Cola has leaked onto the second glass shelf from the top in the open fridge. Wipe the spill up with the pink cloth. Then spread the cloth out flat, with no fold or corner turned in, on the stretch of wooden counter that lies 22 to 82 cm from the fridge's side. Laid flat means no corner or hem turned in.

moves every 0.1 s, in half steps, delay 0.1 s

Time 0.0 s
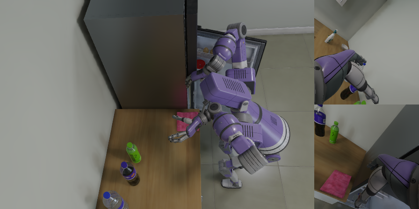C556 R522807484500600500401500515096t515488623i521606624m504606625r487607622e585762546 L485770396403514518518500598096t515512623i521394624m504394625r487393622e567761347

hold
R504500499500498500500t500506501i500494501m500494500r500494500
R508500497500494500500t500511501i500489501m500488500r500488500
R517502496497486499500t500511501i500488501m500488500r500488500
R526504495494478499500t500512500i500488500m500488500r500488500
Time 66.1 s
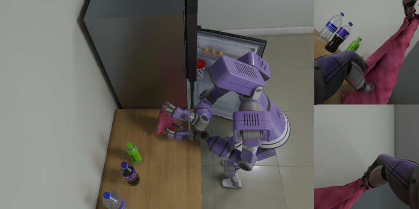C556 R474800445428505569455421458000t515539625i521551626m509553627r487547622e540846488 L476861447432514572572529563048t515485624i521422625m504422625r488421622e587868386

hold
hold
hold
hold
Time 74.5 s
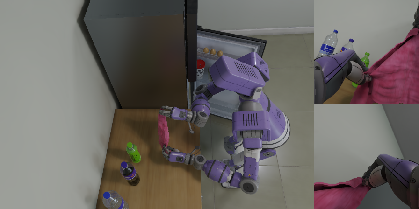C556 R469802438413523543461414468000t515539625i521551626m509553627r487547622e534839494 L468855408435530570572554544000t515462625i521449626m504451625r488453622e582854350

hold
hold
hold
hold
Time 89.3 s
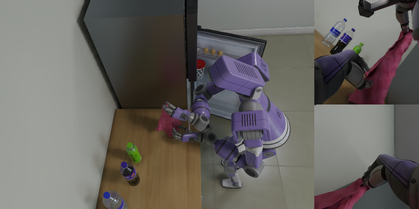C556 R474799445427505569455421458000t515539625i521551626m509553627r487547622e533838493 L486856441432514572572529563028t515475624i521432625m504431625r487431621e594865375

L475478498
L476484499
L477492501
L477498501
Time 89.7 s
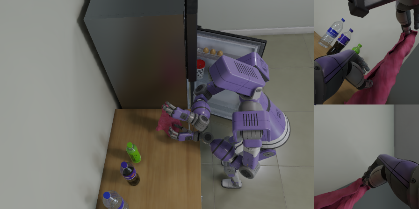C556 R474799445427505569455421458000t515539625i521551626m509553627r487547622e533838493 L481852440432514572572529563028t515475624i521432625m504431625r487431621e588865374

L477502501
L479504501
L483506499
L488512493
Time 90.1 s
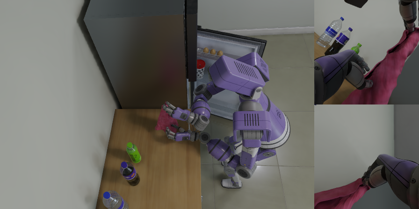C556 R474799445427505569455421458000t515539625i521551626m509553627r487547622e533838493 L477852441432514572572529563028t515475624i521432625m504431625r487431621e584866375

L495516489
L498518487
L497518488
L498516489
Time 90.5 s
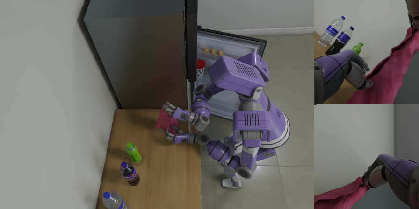C556 R474799445427505569455421458000t515539625i521551626m509553627r487547622e533838493 L475855438432514572572529563028t515475624i521432625m504431625r487431621e584866375

L498512494
hold
hold
hold
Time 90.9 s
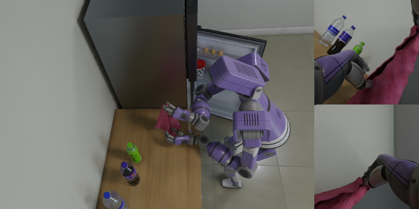C556 R474799445427505569455421458000t515539625i521551626m509553627r487547622e533838493 L475857437432514572572529563028t515475624i521432625m504431625r487431621e585866375

hold
hold
hold
hold
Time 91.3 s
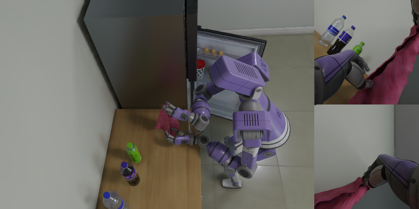C556 R474799445427505569455421458000t515539625i521551626m509553627r487547622e533838493 L475857437432514572572529563028t515475624i521432625m504431625r487431621e585866375

hold
hold
hold
hold
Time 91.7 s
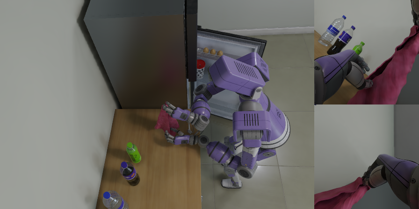C556 R474799445427505569455421458000t515539625i521551626m509553627r487547622e533838493 L475857437432514572572529563028t515475624i521432625m504431625r487431621e585866375

hold
hold
hold
hold
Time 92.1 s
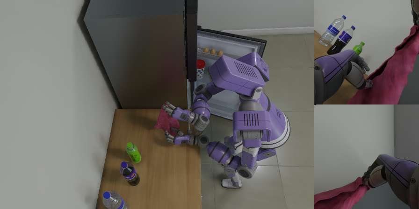C556 R474799445427505569455421458000t515539625i521551626m509553627r487547622e533838493 L475857437432514572572529563028t515475624i521432625m504431625r487431621e585866375

hold
hold
hold
hold
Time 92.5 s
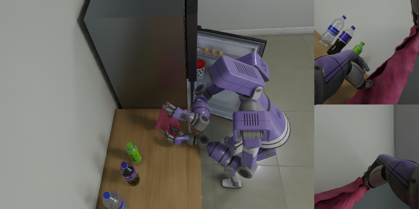C556 R474799445427505569455421458000t515539625i521551626m509553627r487547622e533838493 L475857437432514572572529563028t515475624i521432625m504431625r487431621e585866375

hold
hold
hold
hold
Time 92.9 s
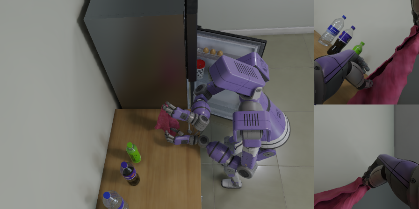C556 R474799445427505569455421458000t515539625i521551626m509553627r487547622e533838493 L475857437432514572572529563028t515475624i521432625m504431625r487431621e585866375

hold
hold
hold
L499500503t500502500i500497500m500498500r500498500
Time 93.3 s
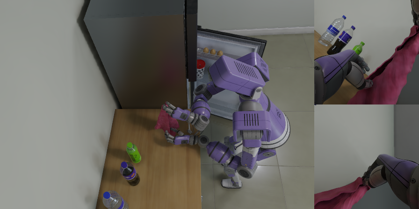C556 R474799445427505569455421458000t515539625i521551626m509553627r487547622e533838493 L475857437432514572572529563028t515475624i521432625m504431625r487431621e585866375

L499498506t500507500i500492500m500493500r500493500
L497498509
L497498514t500502500i500499500m500499500r500498500
L497500517t500504500i500496500m500496500r500496500
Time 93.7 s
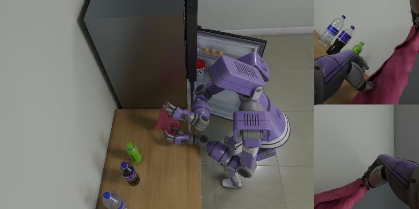C556 R474799445427505569455421458000t515539625i521551626m509553627r487547622e533838493 L474857439432514572572529563040t515481624i521425625m504425625r487425621e584866376

L497500517t500508500i500492500m500492500r500492500
L497498517
L498498516
L499498517
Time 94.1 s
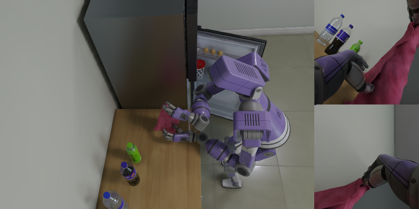C556 R474799445427505569455421458000t515539625i521551626m509553627r487547622e533838493 L474857442432514572572529563054t515488625i521418625m504418625r487418621e583867378

L499498517
L499498517
L500500514
L500500514
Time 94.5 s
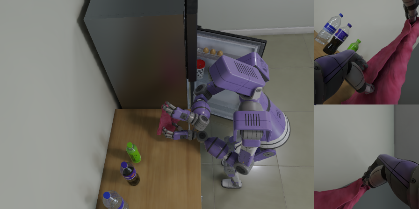C556 R474799445427505569455421458000t515539625i521551626m509553627r487547622e533838493 L474856445432514572572529563056t515488624i521418625m504418625r487417621e582867381

L499498510
hold
hold
hold
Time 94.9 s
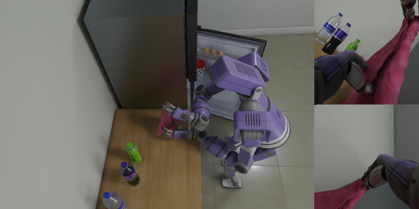C556 R474799445427505569455421458000t515539625i521551626m509553627r487547622e533838493 L474856447432514572572529563056t515488624i521418625m504418625r487417621e581868382

hold
hold
hold
hold
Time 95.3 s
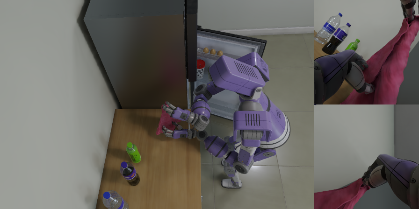C556 R474799445427505569455421458000t515539625i521551626m509553627r487547622e533838493 L474856447432514572572529563056t515488624i521418625m504418625r487417621e581868382

hold
hold
hold
hold
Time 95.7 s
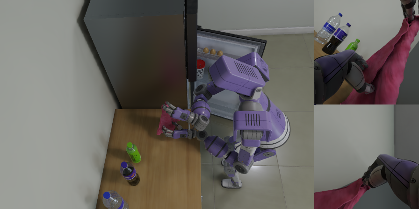C556 R474799445427505569455421458000t515539625i521551626m509553627r487547622e533838493 L474856447432514572572529563056t515488624i521418625m504418625r487417621e581868382

hold
hold
hold
hold
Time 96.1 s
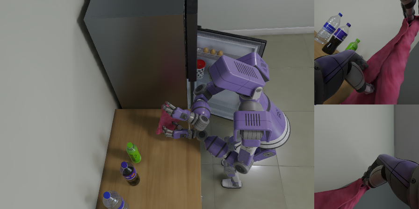C556 R474799445427505569455421458000t515539625i521551626m509553627r487547622e533838493 L474856447432514572572529563056t515488624i521418625m504418625r487417621e581868382

hold
hold
hold
hold
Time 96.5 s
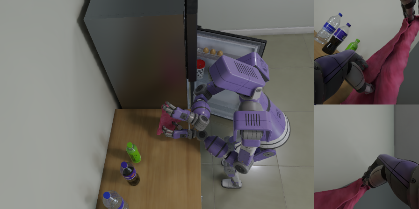C556 R474799445427505569455421458000t515539625i521551626m509553627r487547622e533838493 L474856447432514572572529563056t515488624i521418625m504418625r487417621e581868382

hold
hold
hold
hold
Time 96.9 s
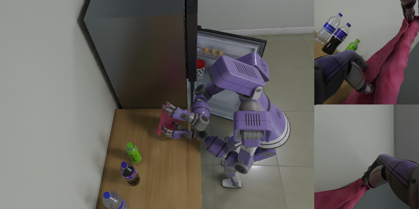C556 R474799445427505569455421458000t515539625i521551626m509553627r487547622e533838493 L474856447432514572572529563056t515488624i521418625m504418625r487417621e581868382

hold
hold
hold
hold
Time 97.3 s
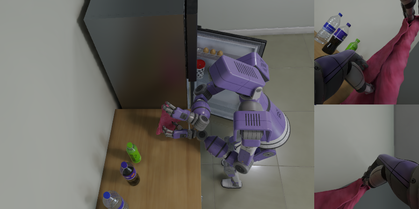C556 R474799445427505569455421458000t515539625i521551626m509553627r487547622e533838493 L474856447432514572572529563056t515488624i521418625m504418625r487417621e581868382

hold
hold
hold
hold
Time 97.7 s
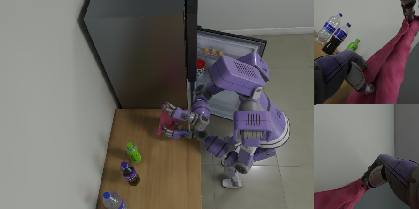C556 R474799445427505569455421458000t515539625i521551626m509553627r487547622e533838493 L474856447432514572572529563056t515488624i521418625m504418625r487417621e581868382

L506502498t500497500i500502500m500502500r500502500e512500504
L516502495t501491499i500504500r500506500
L528500491t502476496i500513499m500507499
L538502485t503462489i499521496m500512497r500505500
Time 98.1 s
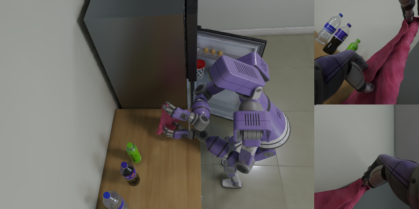C556 R474799445427505569455421458000t515539625i521551626m509553627r487547622e533838493 L476856446432514572572529563047t515482624i521421625m504419625r487421621e583868383

L542504480t503463486i499523495m501514497r500505500
L535502480t498517504i500493502m500499501r500501500
Lt497532509i501485504
L505500497t498533508i501485503
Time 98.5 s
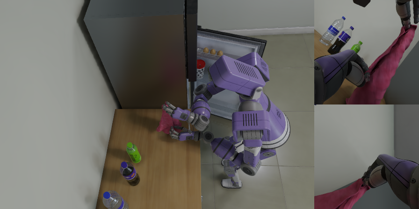C556 R474799445427505569455421458000t515539625i521551626m509553627r487547622e533838493 L483857443432514572572529563018t516463621i520432625m504428624r487425622e591866379

Lt500512501i500496500
Lt500501500
hold
hold
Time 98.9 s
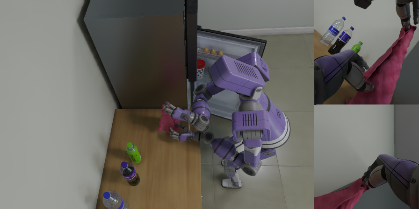C556 R474799445427505569455421458000t515539625i521551626m509553627r487547622e533838493 L483857443432514572572529563043t515483624i521424625m504425625r487424622e592866378

hold
hold
hold
hold
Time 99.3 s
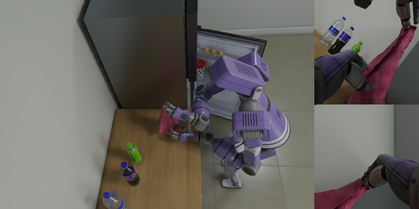C556 R474799445427505569455421458000t515539625i521551626m509553627r487547622e533838493 L483857443432514572572529563042t515482625i521424625m504425625r487424622e592866378

hold
hold
hold
hold
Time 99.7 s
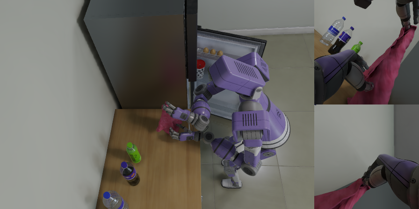C556 R474799445427505569455421458000t515539625i521551626m509553627r487547622e533838493 L483857443432514572572529563042t515482625i521424625m504425625r487424622e592866378

hold
hold
hold
hold
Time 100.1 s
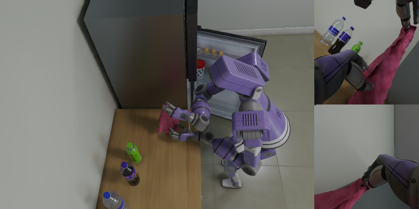C556 R474799445427505569455421458000t515539625i521551626m509553627r487547622e533838493 L483857443432514572572529563042t515482625i521424625m504425625r487424622e592866378

hold
hold
hold
hold
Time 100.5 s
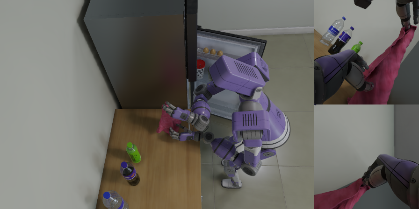C556 R474799445427505569455421458000t515539625i521551626m509553627r487547622e533838493 L483857443432514572572529563042t515482625i521424625m504425625r487424622e592866378

hold
hold
hold
hold
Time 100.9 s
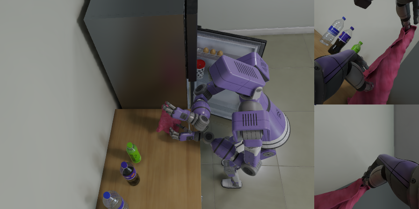C556 R474799445427505569455421458000t515539625i521551626m509553627r487547622e533838493 L483857443432514572572529563042t515482625i521424625m504425625r487424622e592866378

hold
hold
hold
hold
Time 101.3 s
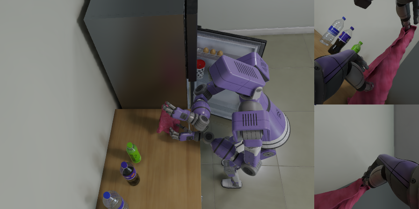C556 R474799445427505569455421458000t515539625i521551626m509553627r487547622e533838493 L483857443432514572572529563042t515482625i521424625m504425625r487424622e592866378

hold
hold
hold
hold
